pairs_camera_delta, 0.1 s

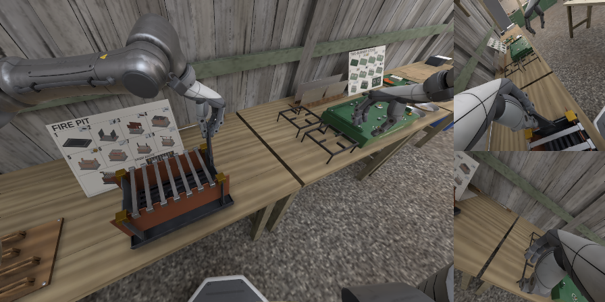R 418 -75 486, 0 69 72, -32 -68 66, 40, tips 14 23 134, 25 79 136, 7 79 135, -12 79 132. L -51 -55 464, -10 76 64, -82 30 -49, 2, tips 16 -38 137, 25 -54 132, 6 -60 134, -11 -59 131. Base. Camera 598, 0 -69 -72

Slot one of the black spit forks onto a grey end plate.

R: position x=+0 y=+0 z=+0 grip=-1 thumb thumb_x=+0 thumb_y=+0 thumb_z=+0 index index_x=+0 index_y=+1 index_z=+0 middle middle_x=+0 middle_y=+0 middle_z=+0 ring ring_x=+0 ring_y=+0 ring_z=+0 | L: position x=+1 y=+0 z=+1 rotation rx=-0.1 ry=-0.4 rz=-0.3 grip=-2 thumb thumb_x=+2 thumb_y=-10 thumb_z=-3 index index_x=-3 index_y=+10 index_z=-5 middle middle_x=+0 middle_y=+2 middle_z=-1 ring ring_x=+0 ring_y=+0 ring_z=+0 | base forward=+0 left=+0 turn_left=+0.0
